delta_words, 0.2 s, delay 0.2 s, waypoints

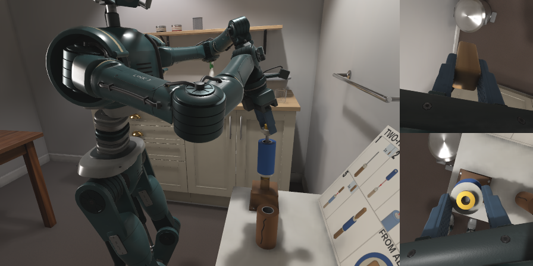R 190 232 682, 34 94 8, 25 0 -97, 41. L 204 142 914, 31 95 -9, -90 32 28, 27. Base. Camera 1291, -1 34 94, 100 4 0

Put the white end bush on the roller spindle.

R down 28 tipleft 1 close 6 L right 1 down 1 tipaway 0 close 10 B500500500
